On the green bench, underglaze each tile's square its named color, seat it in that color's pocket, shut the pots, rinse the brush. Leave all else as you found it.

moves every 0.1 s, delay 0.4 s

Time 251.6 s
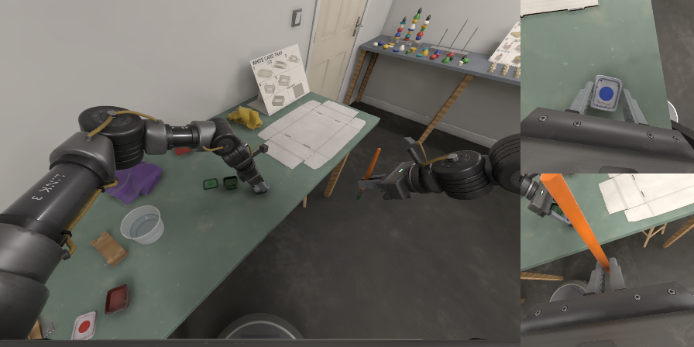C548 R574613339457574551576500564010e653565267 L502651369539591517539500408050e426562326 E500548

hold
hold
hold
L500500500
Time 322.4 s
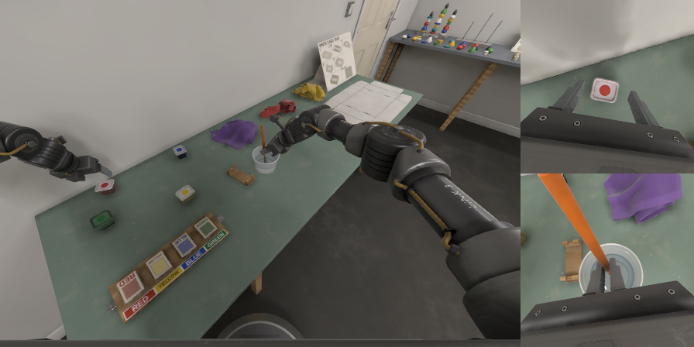C548 R502640404442575533550500587010e569572326 L347640369489590541596500527079e355554283 E500548

hold
hold
hold
hold
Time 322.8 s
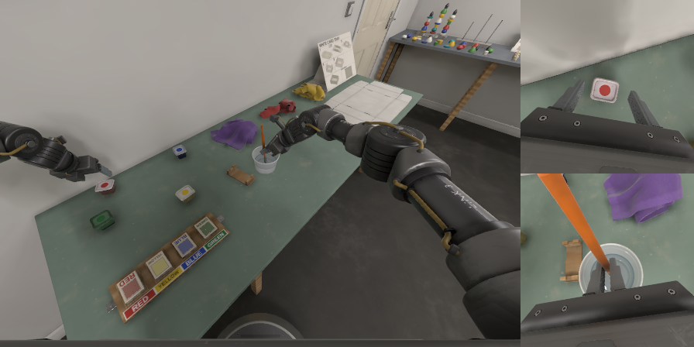C548 R502640404442575533550500587010e569572326 L347640369489590541596500527079e355554283 E500548

hold
hold
hold
hold
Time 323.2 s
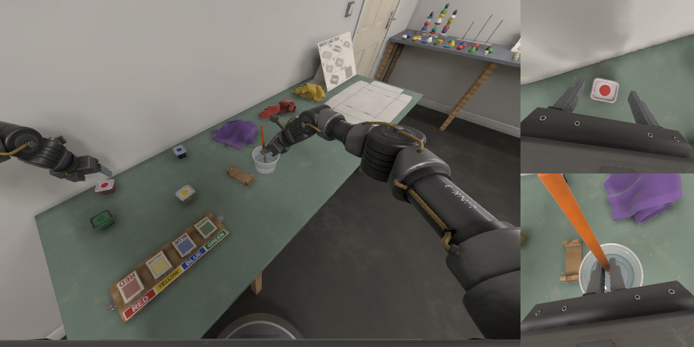C548 R502640404442575533550500587010e569571326 L347640369489590541596500527079e355554283 E500548

hold
hold
hold
hold
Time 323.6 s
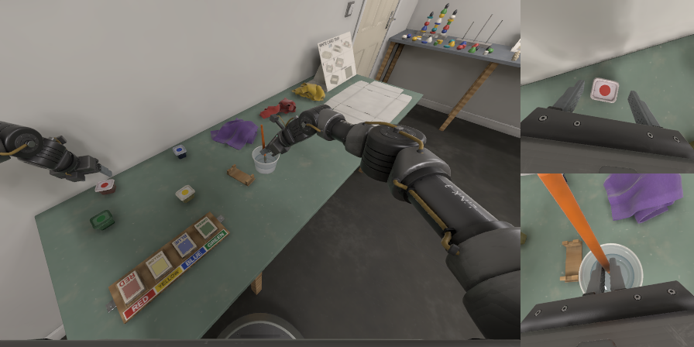C548 R502640404442575533550500587010e569572326 L347640369489590541596500527079e355554283 E500548

hold
hold
hold
hold
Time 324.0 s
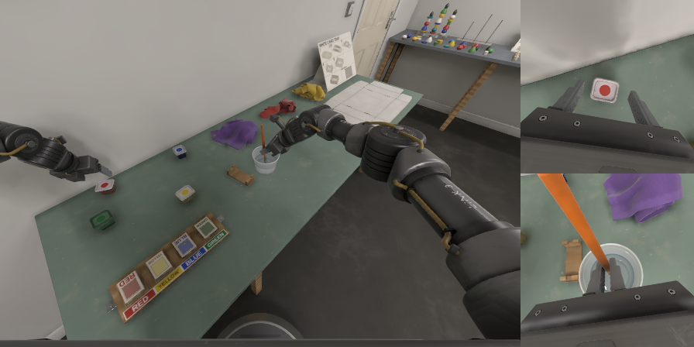C548 R502640404442575533550500587010e569572326 L347640369489590541596500527079e355554283 E500548

hold
hold
hold
hold
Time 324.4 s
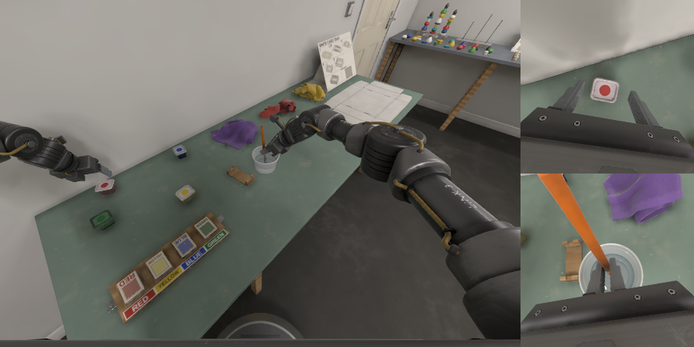C548 R502640404442575533550500587010e569572326 L347640369489590541596500527079e355554283 E500548

hold
hold
hold
hold
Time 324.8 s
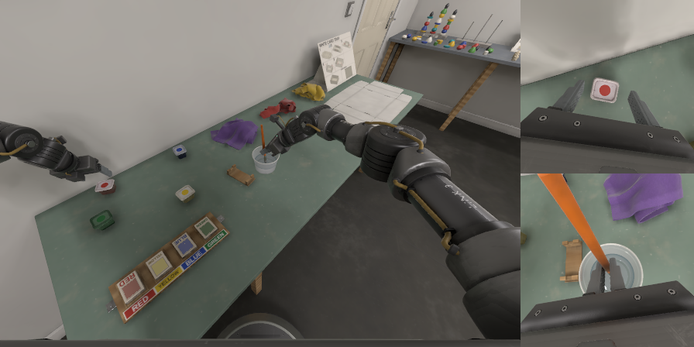C548 R502640404442575533550500587010e569572326 L347640369489590541596500527079e355554283 E500548

hold
hold
hold
hold
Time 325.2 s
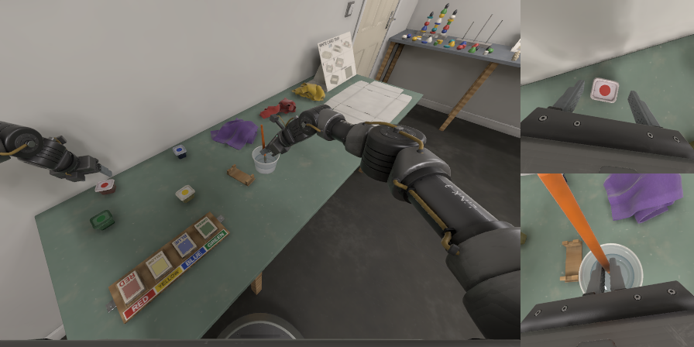C548 R502640404442575533550500587010e569572326 L347640369489590541596500527079e355554283 E500548

hold
hold
hold
hold
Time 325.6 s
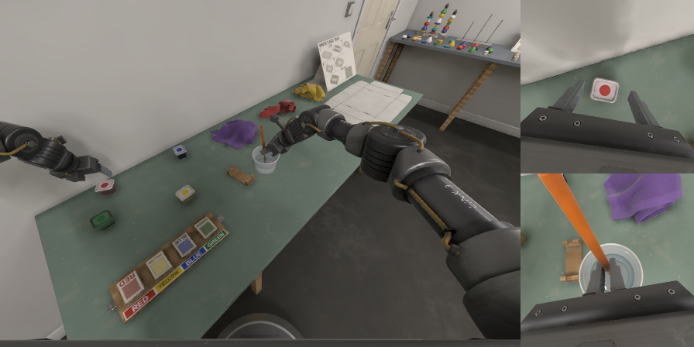C548 R502640404442575533550500587010e569572326 L347640369489590541596500527079e355554283 E500548

hold
hold
hold
hold
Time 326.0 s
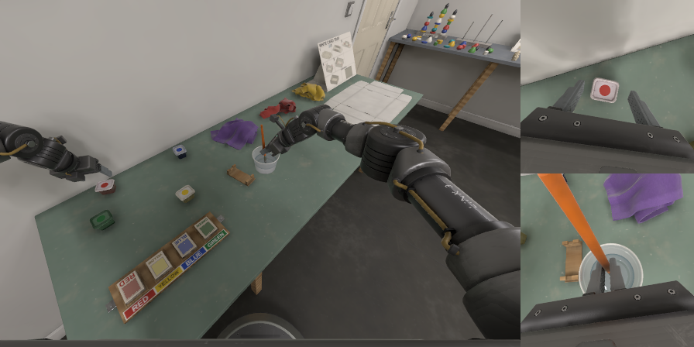C548 R502640404442575533550500587010e569572326 L347640369489590541596500527079e355554283 E500548

hold
R500485500
R500470500
R501459500
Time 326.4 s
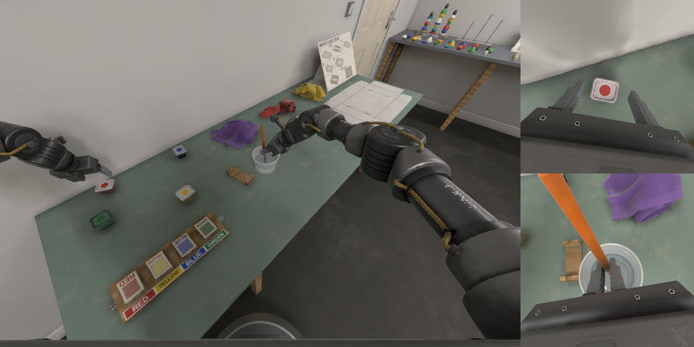C548 R502640404442575533550500587010e569572326 L347640369489590541596500527079e355554283 E500548

R501457500
R500455500
R499457499500499499500
R499462494499493497500
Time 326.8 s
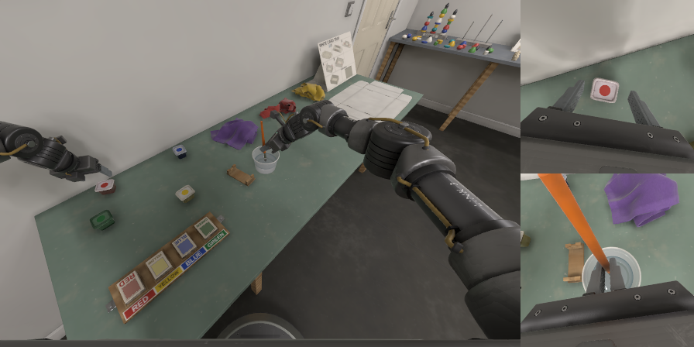C548 R502633404442575533550500587010e572566326 L347640369489590541596500527079e355554283 E500548

R498472487499486493500
R496489479498478489500
R494505473498471486500e458475498
R494514471498468484500
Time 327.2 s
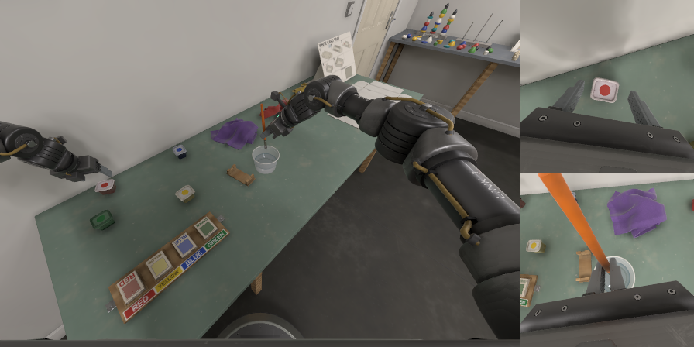C548 R502615403442575532548499587010e573555327 L347640369489590541596500527079e355554283 E500548

R496514472499467483500
R497513473500467483500
R497512476502467484500
R498513478504467484500
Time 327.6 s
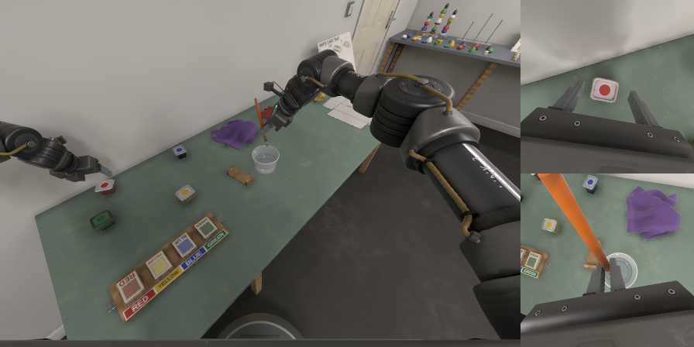C548 R500612395448584512516496599010e558545327 L347640369489590541596500527079e355554283 E500548

R498514480506467485500
R498514483508467486500
R497513486510467487500
R497513489512467488500e488489494
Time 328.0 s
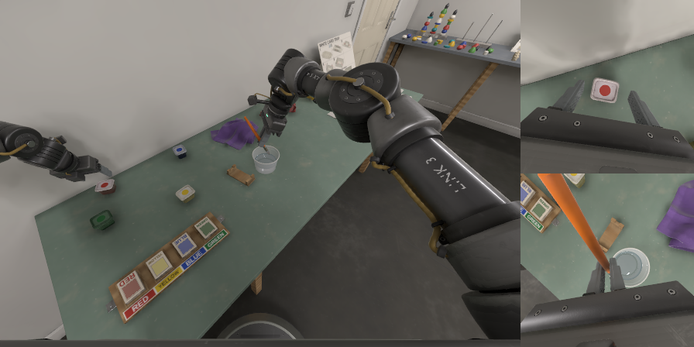C548 R499617384468594493470496595010e540543324 L347640369489590541596500527079e355554283 E500548

R496513492513468489500e492493496
R495513494514468491500e499496499
R495512497514467492500e506495501
R494511500515467494500e514497504
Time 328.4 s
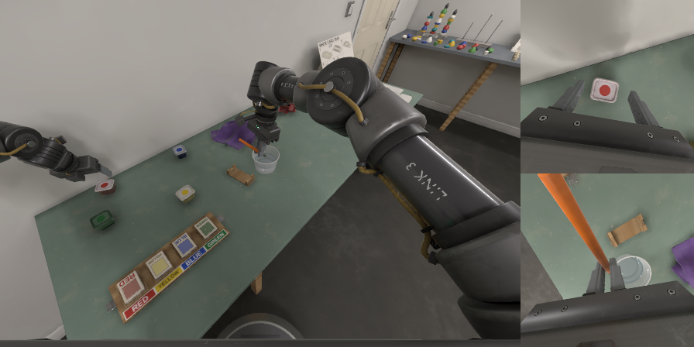C548 R498623378490599495429496570010e533539321 L347640369489590541596500527079e355554283 E500548

R493511502516467496500e520502507
R492511504517467497500e525505508
R492510505517467498500e524506508
R491510506517467499500e526508508
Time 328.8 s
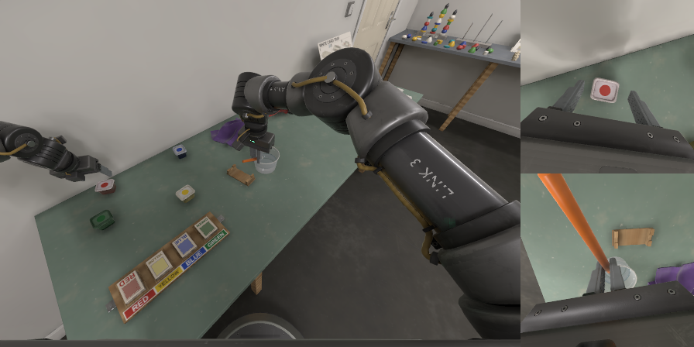C548 R496628376501599513405497531010e535537321 L347640369489590541596500527079e355554283 E500548

R490510507517467499500e529513508
R490510509517468500500e528514507
R490510509517468500500e525514506
R489511509518468500500e528519505
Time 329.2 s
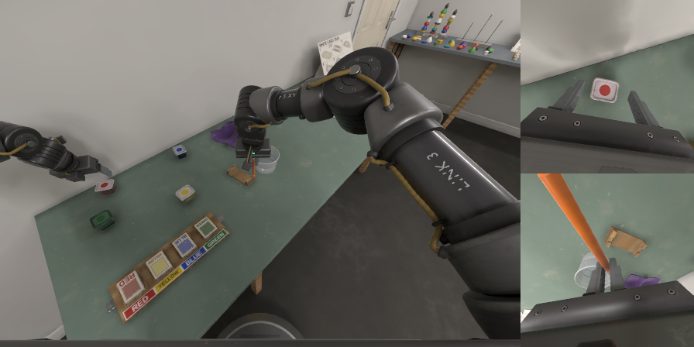C548 R492632378494594535401500484010e544539324 L347640369489590541596500527079e355554283 E500548

R489514508517469501500e530528505
R493522506513475501500e525534503 Le501498502
R496528504509483501500e517535501
R498520502505492500500e507524500
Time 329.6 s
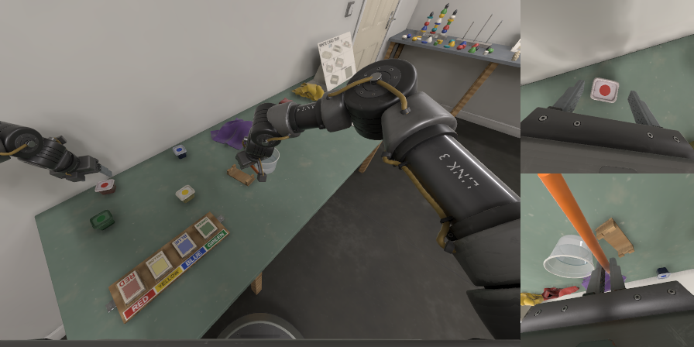C548 R488637381475583549419509443010e555546327 L347640369489590541596500527079e355554283 E500548

R499510500
hold
hold
hold
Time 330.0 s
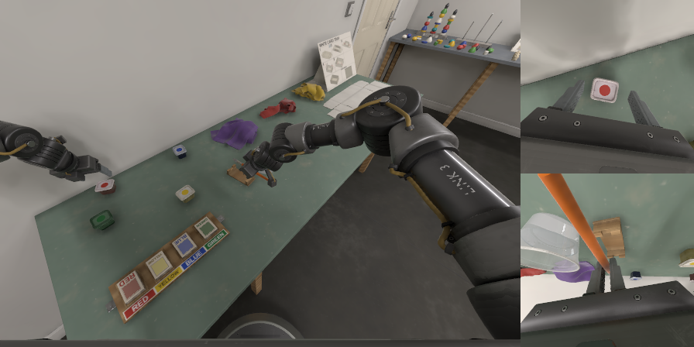C548 R485645383459575552440520423010e562558327 L347640369489590541596500527079e354554283 E500548

hold
hold
hold
hold
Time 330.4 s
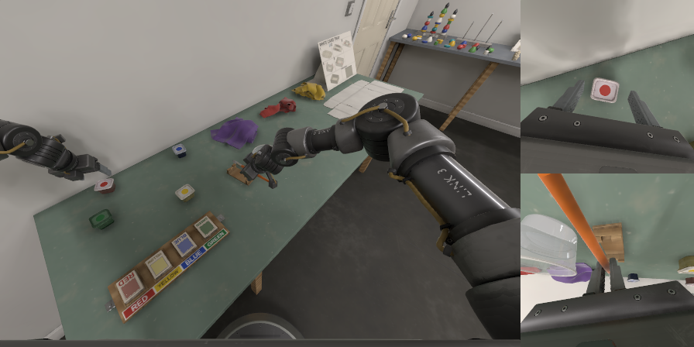C548 R485645383459574553440521423010e562557328 L347639369489590541596500527079e355553283 E500548

hold
hold
R499500500
hold
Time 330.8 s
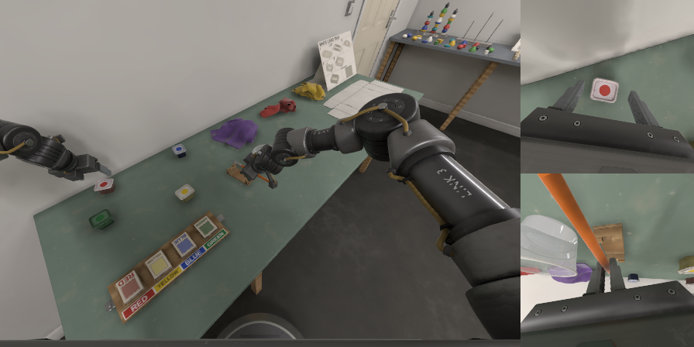C548 R485645383459574552440521423010e562557328 L347639369489590541596500527079e355553283 E500548

hold
hold
hold
hold
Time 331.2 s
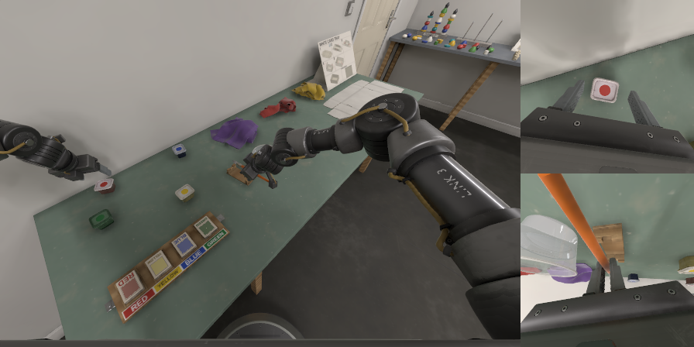C548 R484645383459574552440521423010e561557327 L347639369489590541596500527079e355553283 E500548

hold
hold
hold
hold
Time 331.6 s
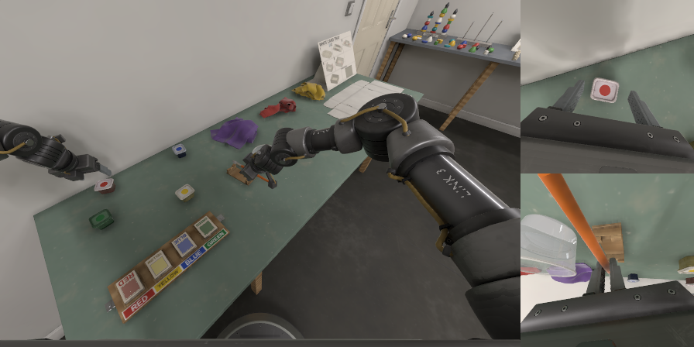C548 R484645383459574552440521423010e561557327 L347639369489590541596500527079e355553283 E500548

hold
hold
hold
hold
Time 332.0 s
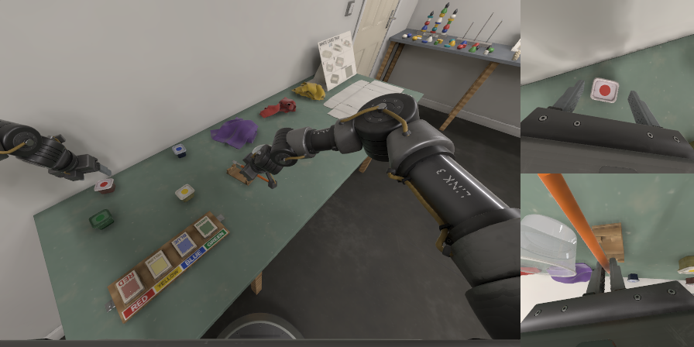C548 R484645383459574552440521423010e561557327 L347639369489590541596500527079e355553283 E500548

hold
hold
R491504506500499501500
R482509512
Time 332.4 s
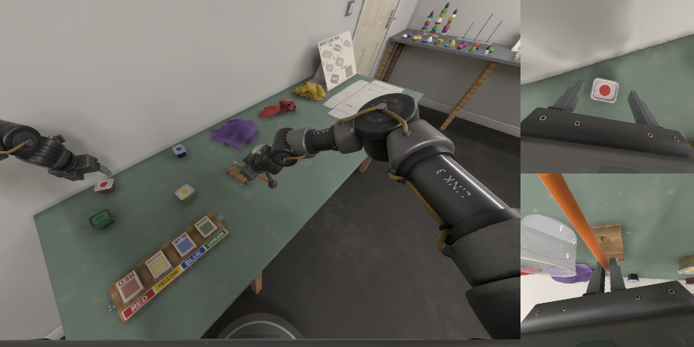C548 R484645383459574552440521423010e561557327 L347639369489590541596500527079e355553283 E500548

R477512516501500501500
R477512517501500501500
R482512512
R490511507
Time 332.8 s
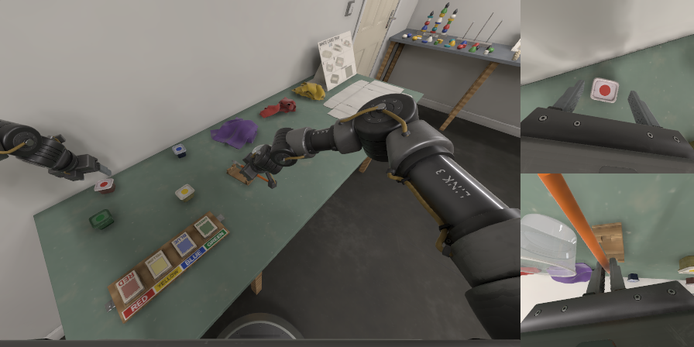C548 R482647385458574552441520422010e558560327 L347639369489590541596500527079e354553283 E500548

R497511503e496515496
R500511501e500516497
R501508500
R501503500500500500516
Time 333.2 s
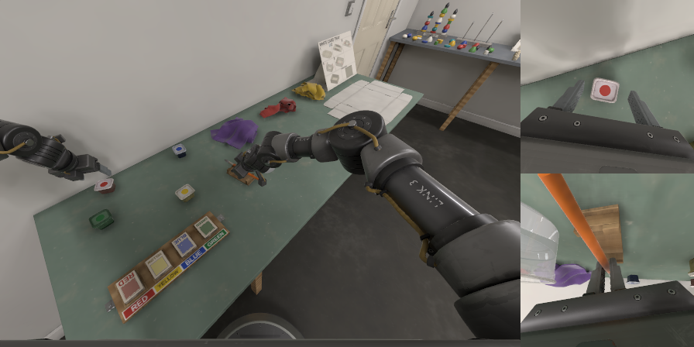C548 R474652390457574552441520422010e549567325 L347639369489590541596500527079e355553283 E500548

hold
hold
hold
hold
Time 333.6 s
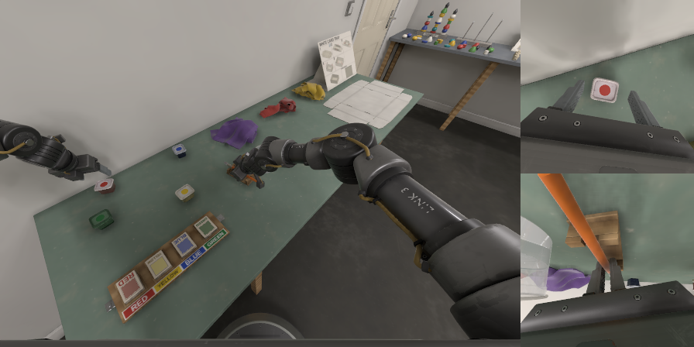C548 R473655391457573552440520422010e548572324 L347639369489590541596500527079e355553283 E500548

hold
hold
hold
hold
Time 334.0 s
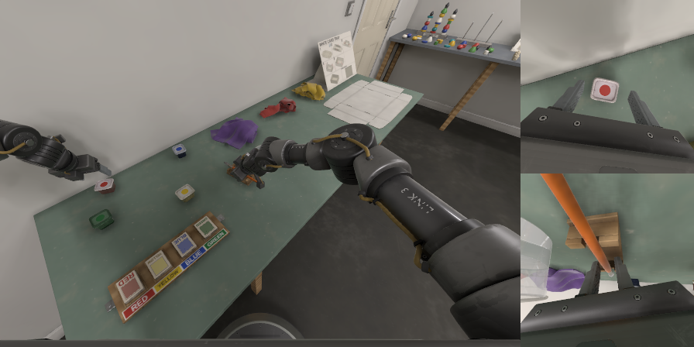C548 R474655391457573552441520422026e548571324 L347639369489590541596500527079e355553283 E500548

hold
hold
hold
hold
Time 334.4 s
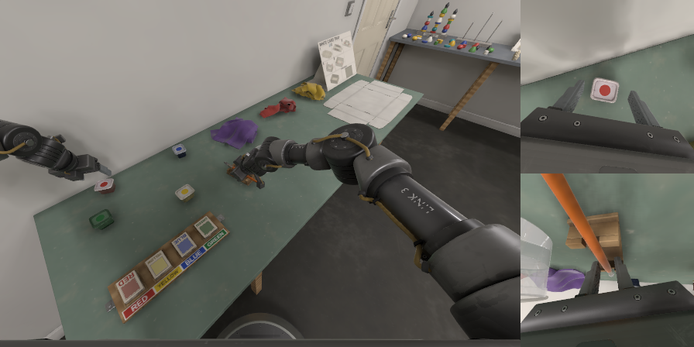C548 R474655391457573552441520422026e548571324 L347639369489590541596500527079e355553283 E500548

hold
hold
hold
hold
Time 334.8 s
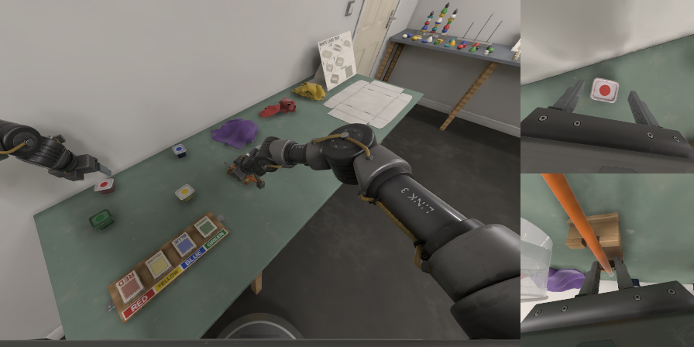C548 R474655391457573552441520422026e548571324 L347639369489590541596500527079e355553283 E500548

hold
hold
hold
hold
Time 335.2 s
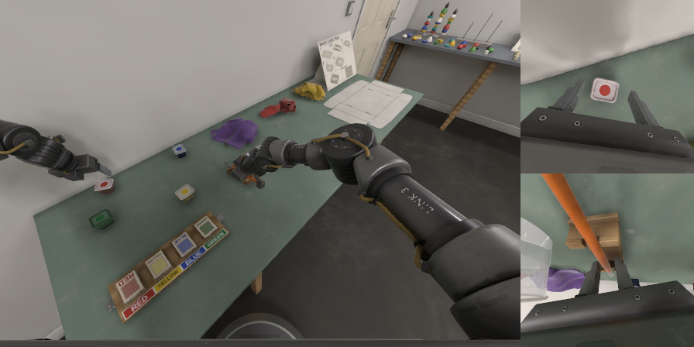C548 R474655391457573552441520422026e548571324 L347639369489590541596500527079e355553283 E500548

hold
hold
hold
hold
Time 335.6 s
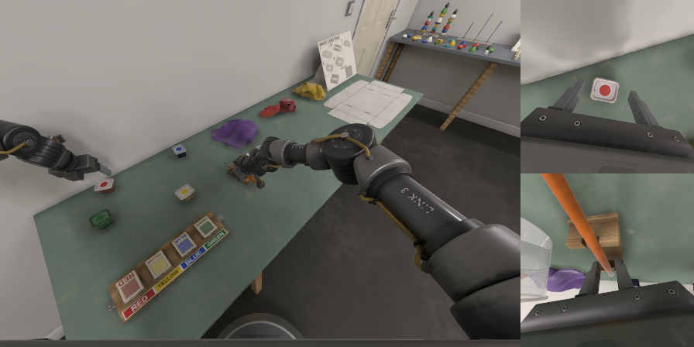C548 R474655391457573552441520422026e548571324 L347639369489590541596500527079e355553283 E500548

hold
hold
hold
hold
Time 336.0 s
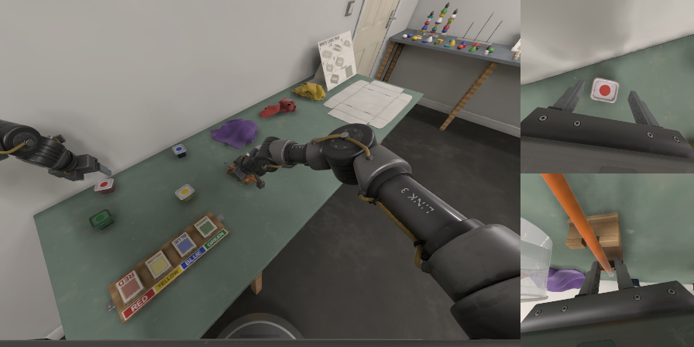C548 R474655391457573552441520422026e548571324 L347639369489590541596500527079e355553283 E500548

hold
hold
hold
hold
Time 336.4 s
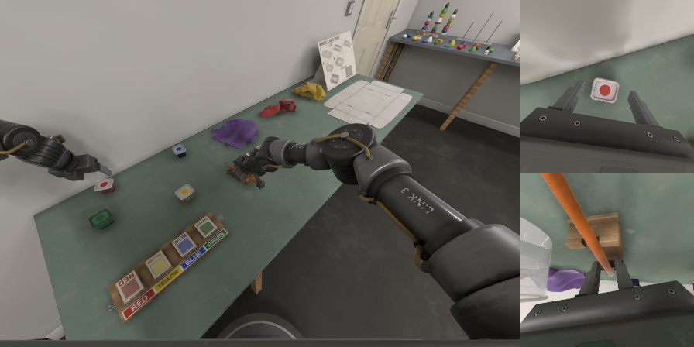C548 R474655391457573552441520422026e548571324 L347639369489590541596500527079e355553283 E500548

hold
hold
hold
hold
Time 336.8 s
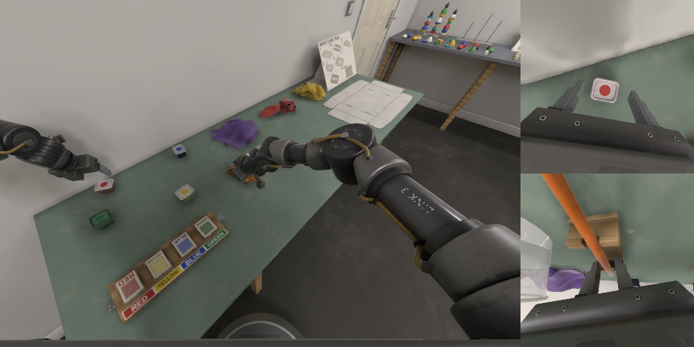C548 R474655391457573552441520422026e548571324 L347639369489590541596500527079e355553283 E500548

hold
hold
hold
hold
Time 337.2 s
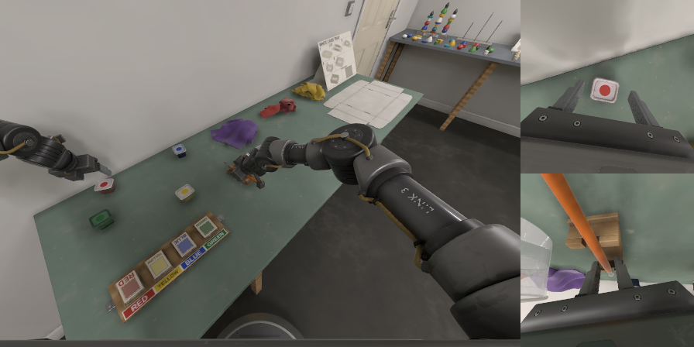C548 R474655391457573552441520422026e548571324 L347639369489590541596500527079e355553283 E500548

hold
hold
hold
hold
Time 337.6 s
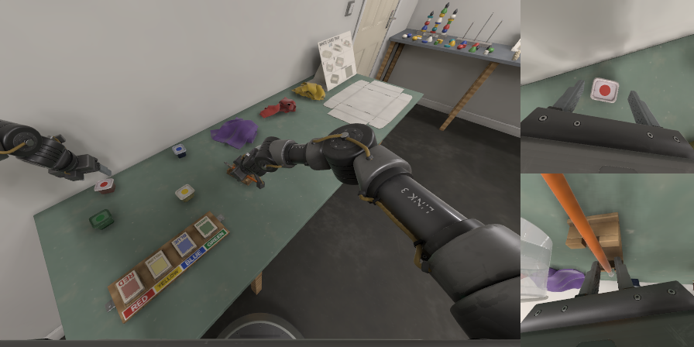C548 R474655391457573552441520422026e548571324 L347639369489590541596500527079e355553283 E500548

hold
hold
hold
hold
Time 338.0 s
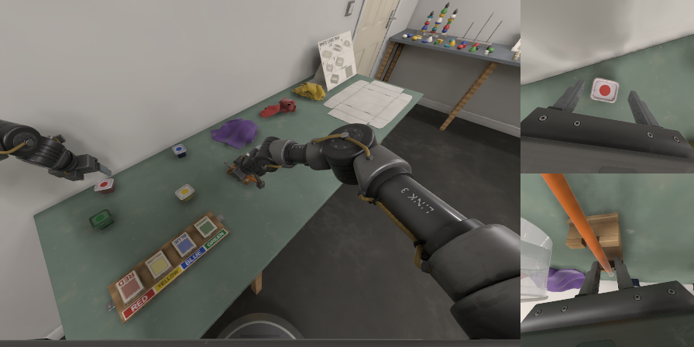C548 R474655391457573552441520422026e548571324 L347639369489590541596500527079e355553283 E500548

hold
hold
hold
hold
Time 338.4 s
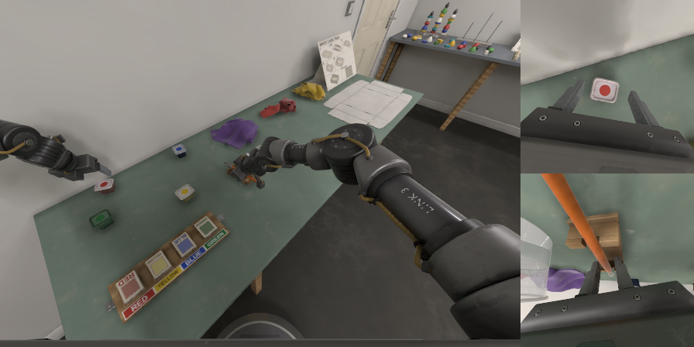C548 R474655391457573552441520422026e548571324 L347639369489590541596500527079e355553283 E500548

hold
R502487497 L510494491500500500531
R505473494 L520487480
R507462492 L530480469
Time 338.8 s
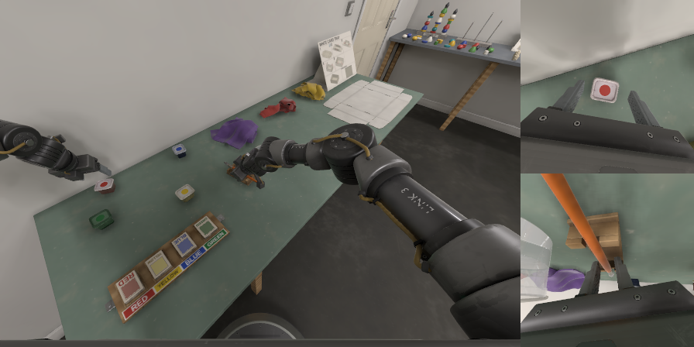C548 R474655391457573552441520422026e548571324 L347639369489590541596500527079e355553283 E500548

R507461488499500501540 L536477463
R506464479494500506540 L534479467
R505469468489500510540 L527484474
R506474457490500508540 L515491486
